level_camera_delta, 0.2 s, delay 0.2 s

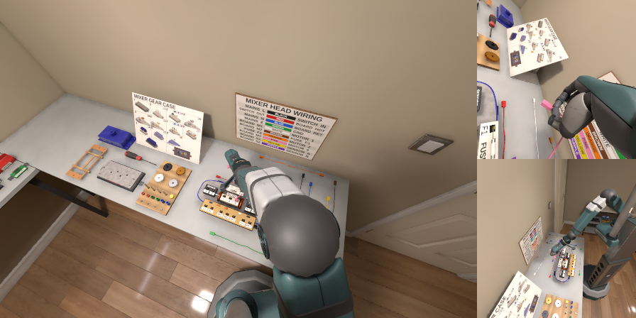R -21 715 419, 7 96 26, -39 -22 90, 0, tips 18 40 107, 19 51 108, 7 45 63. Base. Head 82 58. Camera 930, 0 85 53, 100 0 0

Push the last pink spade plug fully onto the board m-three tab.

R484495443530463465500t505527478i506476477m500499501
